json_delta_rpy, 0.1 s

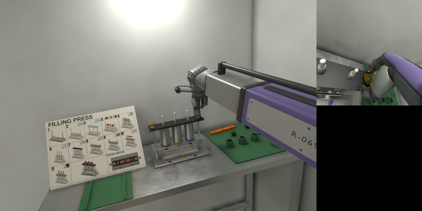R 759 85 1057, 0 0 -100, 94 -34 0, 43, tips 15 18 122, 23 76 123, 6 76 123, -9 32 78, -18 32 70. Base. Camera 8 356 1366, 95 -12 -29, -16 -98 -14

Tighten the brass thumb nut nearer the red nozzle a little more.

{"arm": {"position": {"x": -0.4, "y": 4.5, "z": 5.8}, "rotation": {"roll": 0.0, "pitch": 0.0, "yaw": 2.1}, "grip": 0.45}}
